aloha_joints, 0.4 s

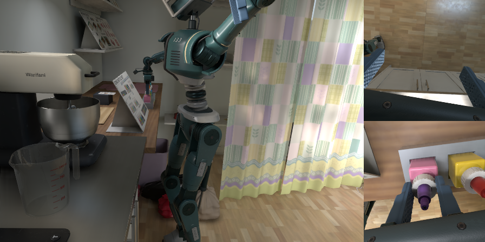R joints 83 133 -109 124 -100 67 3, 123 -530 965, 0 0 -100, -19 -98 0, 32. L joints 27 141 -27 80 -63 116 -59, 143 607 1383, -29 13 -95, 42 91 0, 110. Torso joints 497. Base. Camera 533 1240 1321, -34 -89 -30, -94 34 5
[0.475, 2.460, -0.478, 1.403, -1.108, 2.018, -1.026, 1.00, 1.444, 2.324, -1.894, 2.156, -1.738, 1.174, 0.046, 0.29, 0.497, 0.000, 0.000, 0.000]

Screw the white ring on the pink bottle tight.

[0.472, 2.461, -0.474, 1.397, -1.107, 2.021, -1.030, 1.00, 1.520, 2.343, -1.912, 2.151, -1.746, 1.232, 0.895, 0.20, 0.495, 0.000, 0.000, 0.000]
